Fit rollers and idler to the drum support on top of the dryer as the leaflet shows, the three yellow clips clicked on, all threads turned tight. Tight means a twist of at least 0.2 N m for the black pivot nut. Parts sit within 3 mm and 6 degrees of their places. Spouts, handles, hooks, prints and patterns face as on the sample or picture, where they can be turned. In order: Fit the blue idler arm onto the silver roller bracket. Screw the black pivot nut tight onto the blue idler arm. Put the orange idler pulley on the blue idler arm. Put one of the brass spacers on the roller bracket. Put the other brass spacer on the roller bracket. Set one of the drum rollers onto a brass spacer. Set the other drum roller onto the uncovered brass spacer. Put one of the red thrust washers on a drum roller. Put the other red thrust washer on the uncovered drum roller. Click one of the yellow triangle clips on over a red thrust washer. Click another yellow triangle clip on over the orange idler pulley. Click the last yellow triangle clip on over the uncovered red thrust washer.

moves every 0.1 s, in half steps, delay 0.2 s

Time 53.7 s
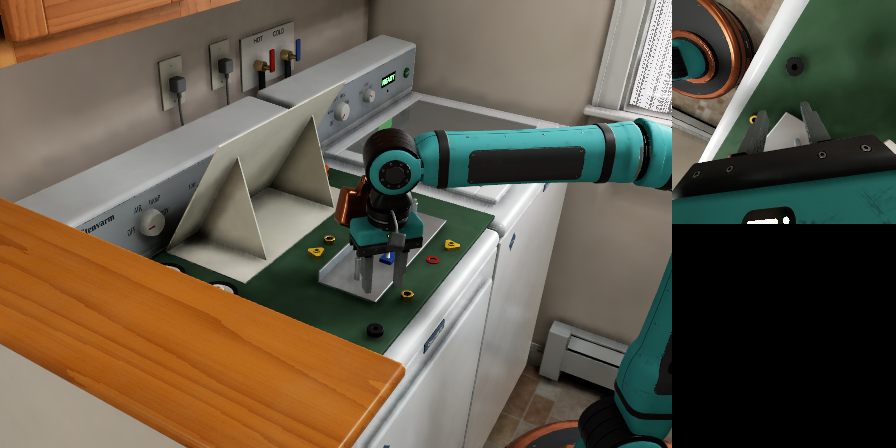C530 R527670483500600501406500466045

hold
hold
hold
hold
hold
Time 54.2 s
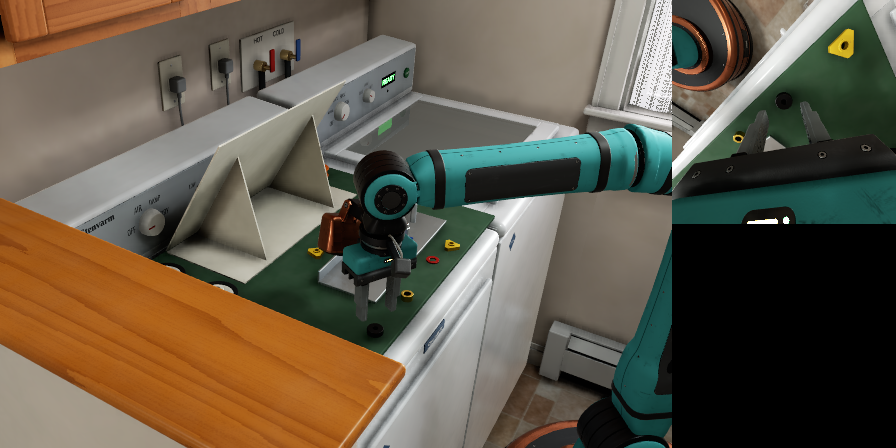C530 R525674472500600500413500451045

R502498500
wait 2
R502508500
R502520500
R504536499
R504546499
R504544499
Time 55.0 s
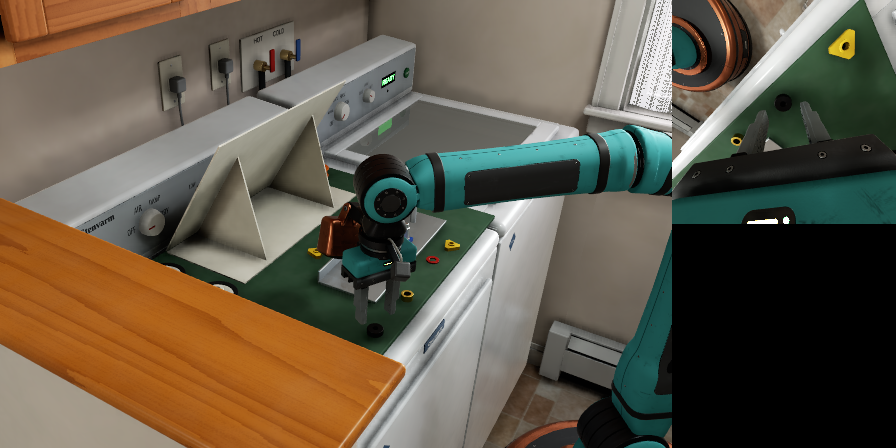C530 R525676472500600500413500451045

R502536500
R504522501
hold
R502502500
hold
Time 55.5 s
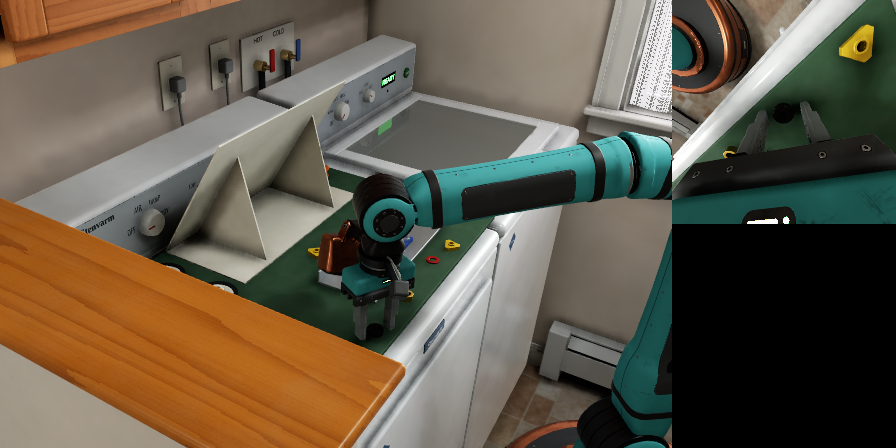C530 R525684472500600500413500451045

R502498500500498500460
R502498500500498500460
R504498501500500500465
hold
hold
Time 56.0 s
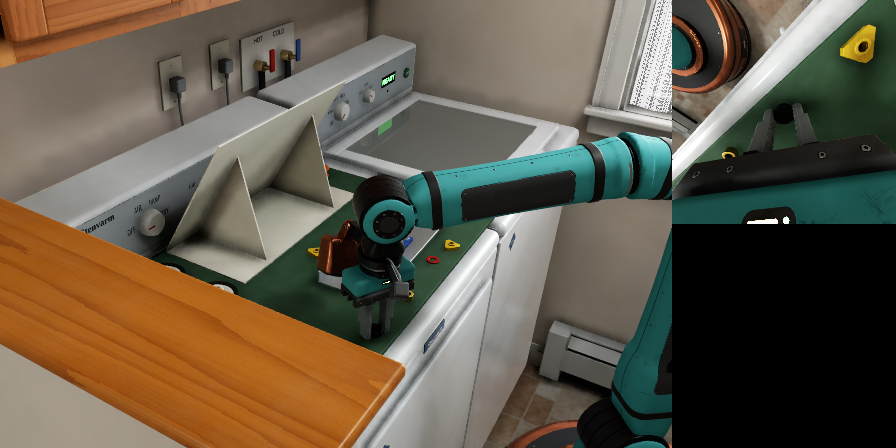C530 R525684472500600500413500451025

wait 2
R504478503500498500500
R504460509500496500500
R507446532500484500500
R512444559500472502500
R517456584500462500500
R519466597500454500500
